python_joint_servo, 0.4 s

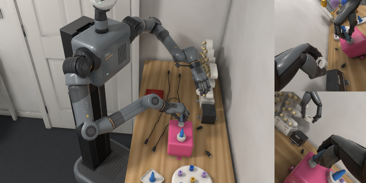R joints 23 29 -65 111 -9 -47 51, 484 92 163, 29 23 -93, 74 57 36, 15, tips 16 30 123, 25 62 124, 6 61 125, -13 55 121. L joints -15 68 -8 131 50 -36 0, 501 280 224, 31 -2 -95, -75 61 -25, 36, tips 17 -21 123, 26 -75 125, 6 -73 124, -14 -68 121. Torso joints 771. Base. Camera 890 -936 1284, -42 63 -66, 83 56 0
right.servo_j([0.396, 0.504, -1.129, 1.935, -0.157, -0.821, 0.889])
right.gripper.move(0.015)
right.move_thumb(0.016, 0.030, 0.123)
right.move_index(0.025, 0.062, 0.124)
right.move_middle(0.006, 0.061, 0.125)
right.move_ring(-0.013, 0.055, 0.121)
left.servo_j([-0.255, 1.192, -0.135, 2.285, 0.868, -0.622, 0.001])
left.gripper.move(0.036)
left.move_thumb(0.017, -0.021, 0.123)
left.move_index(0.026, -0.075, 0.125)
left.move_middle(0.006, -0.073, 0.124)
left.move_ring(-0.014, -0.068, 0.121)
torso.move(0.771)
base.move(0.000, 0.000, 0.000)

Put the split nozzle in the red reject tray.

right.servo_j([0.410, 0.460, -1.232, 1.973, -0.145, -0.855, 0.836])
right.gripper.move(0.000)
right.move_thumb(0.018, 0.039, 0.121)
right.move_index(0.024, 0.056, 0.123)
right.move_middle(0.006, 0.058, 0.123)
right.move_ring(-0.013, 0.056, 0.120)
left.servo_j([-0.256, 1.191, -0.136, 2.285, 0.867, -0.621, 0.000])
left.gripper.move(0.021)
left.move_thumb(0.020, -0.043, 0.117)
left.move_index(0.025, -0.059, 0.122)
left.move_middle(0.006, -0.067, 0.123)
left.move_ring(-0.015, -0.068, 0.121)
